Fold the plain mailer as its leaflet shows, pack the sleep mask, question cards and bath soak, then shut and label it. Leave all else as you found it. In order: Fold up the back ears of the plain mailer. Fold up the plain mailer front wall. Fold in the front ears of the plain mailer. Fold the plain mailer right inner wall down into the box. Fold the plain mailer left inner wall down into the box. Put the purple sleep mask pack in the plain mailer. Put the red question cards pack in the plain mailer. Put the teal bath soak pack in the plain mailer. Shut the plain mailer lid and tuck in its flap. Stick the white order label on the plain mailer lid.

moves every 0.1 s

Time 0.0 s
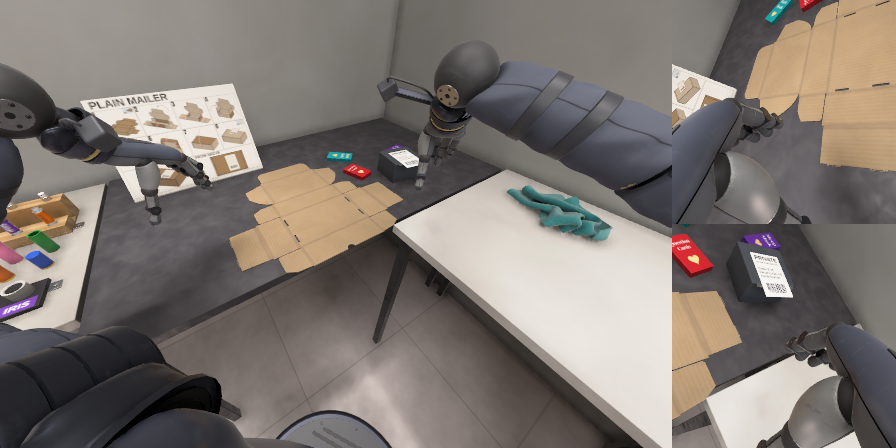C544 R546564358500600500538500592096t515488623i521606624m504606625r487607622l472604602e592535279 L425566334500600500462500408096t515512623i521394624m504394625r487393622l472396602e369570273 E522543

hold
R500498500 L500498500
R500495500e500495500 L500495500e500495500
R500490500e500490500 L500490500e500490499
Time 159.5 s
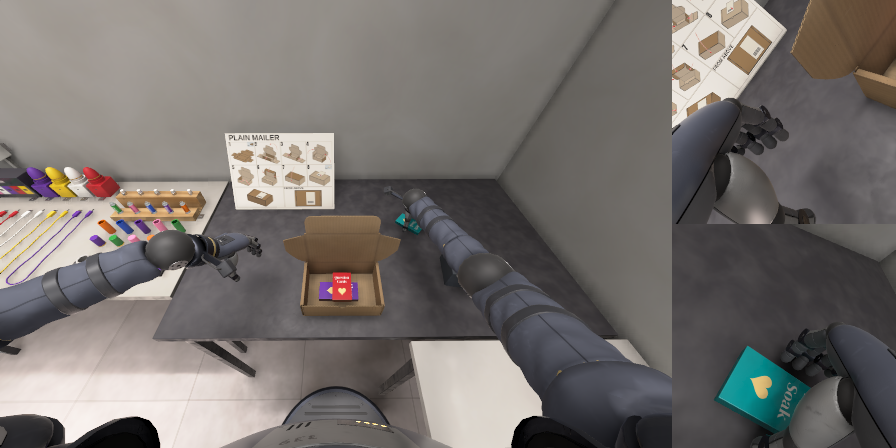C549 R572665397500600500565500576077t515501625i521593625m504593625r487594622l472595607e570598300 L437633329500600500459500409070t515496624i521411626m504411625r488410622l472408608e366575255 E500548

hold
hold
Rt500507500i500492500m500491500r500491500l500493502
Rt500510500i500488500m500488500r500488500l500489502
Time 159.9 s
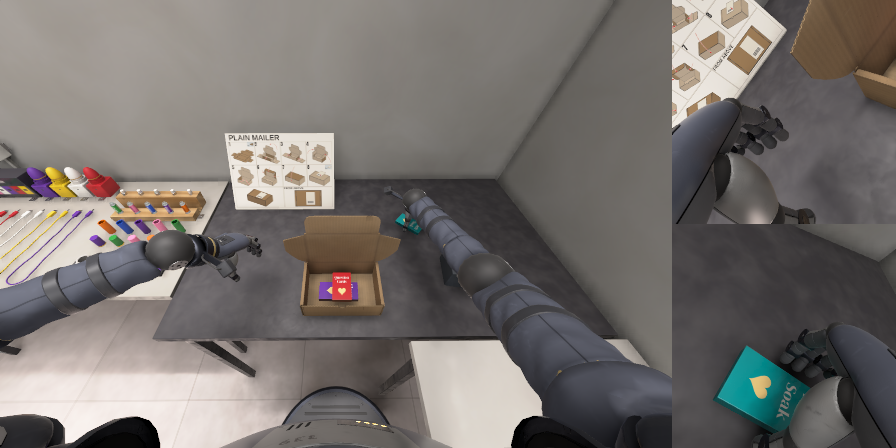C549 R572665397500600500565500576074t515503625i521591625m504591625r487592622l473593608e570598300 L437633329500600500459500409070t515496624i521411626m504411625r488410622l472408608e366575255 E500548

Rt500510500i500488500m500488500r500488500
Rt500510500i500495500m500495500r500495500l500494500
Rt500502500i500495500m500495500r500495500l500495500
Ri500498500m500499500r500494500l500494500
Rt500506499i500495499m500498499
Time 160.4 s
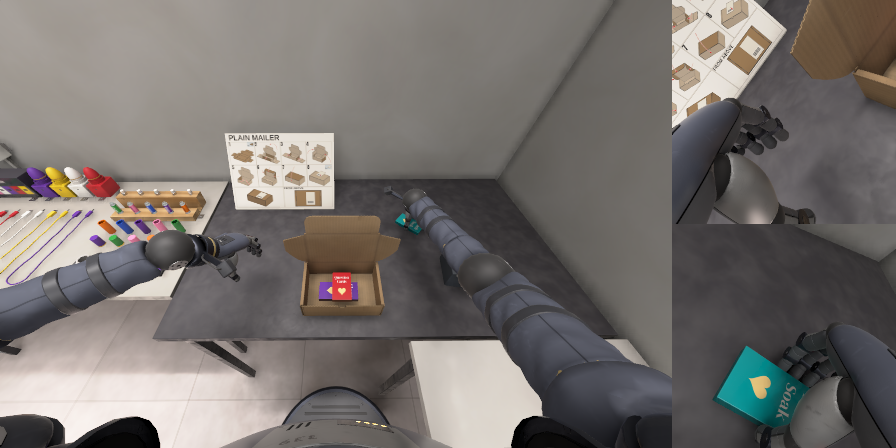C549 R572665397500600500565500576054t515511625i521580626m504580625r487580622l473581609e570598300 L437633329500600500459500409070t515496624i521411626m504411625r488410622l472408608e366575255 E500548

Rt501515498i500493499m500498499r500499500
R500491500t501518498i500493499m500497499r500499500
R500475500t500519498i500490499m500494500l500498500
R500461499i500489499l500496500
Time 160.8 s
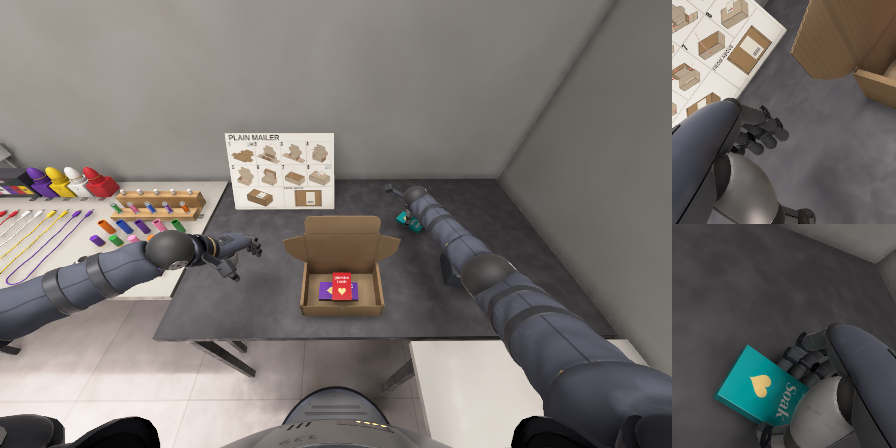C549 R572660397500600500565500576051t516513624i521579625m504579625r487579622l473577609e572598299 L437633329500600500459500409070t515496624i521411626m504411625r488410622l472408608e366575255 E500548

R500453498500499500500r501497499l500497500e520493498
R501456489500496500500t500517498e528497492
R502465473500492500500t500515498i500491499e538507479
R502477457499488500500t500514498i500492499m500495499r500499500e545514467
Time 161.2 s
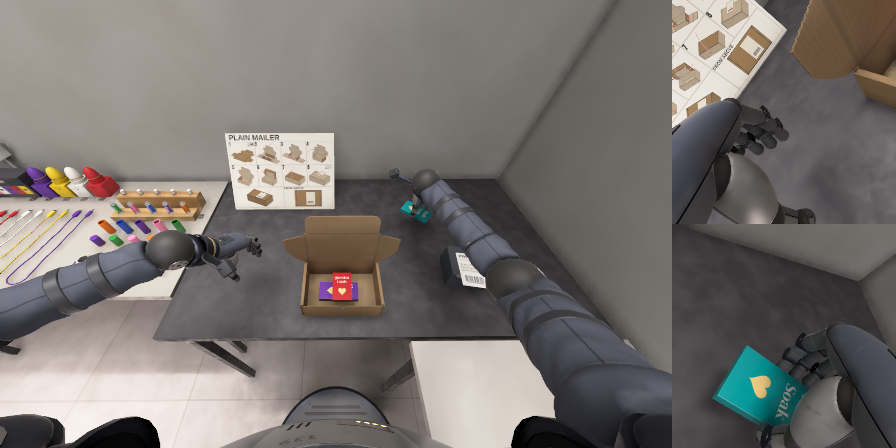C549 R573642392500600501560499580050t515513625i521578625m504578625r488578621l473574609e585598295 L437633329501600500459500409070t515496624i521411626m504411625r488410622l472408608e366575255 E500548

R501486446499485500500t500513498m500496499e547513459
R498494439499485500500e545511455
R495498438499487501500t500512499i500493499e540508455
R492500438499490501500t500513499e534504457
